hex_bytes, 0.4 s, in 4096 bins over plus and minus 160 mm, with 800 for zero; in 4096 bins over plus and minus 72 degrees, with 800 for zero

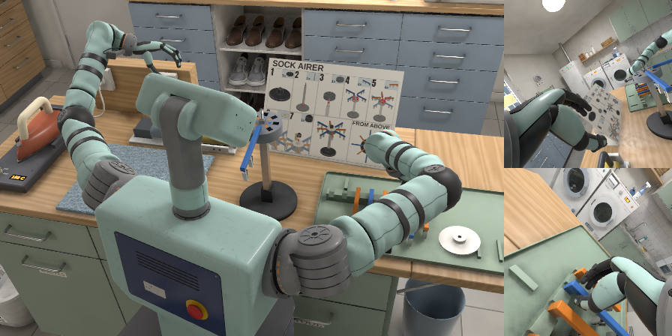R 378 942 974, 0 100 0, 96 0 -27, 20, tips 12 23 105, 20 55 105, 6 55 105. L -284 664 1266, 49 84 -23, -87 43 -25, 48, tips 13 -9 104, 18 -70 105, 3 -70 105. Base. Camera 1879, -4 64 77, 100 7 0

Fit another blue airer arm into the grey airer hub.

803803803800800800D9D7FE83A8008007CE8008007C3807800800800800800800680800800800800800800800800800800800800
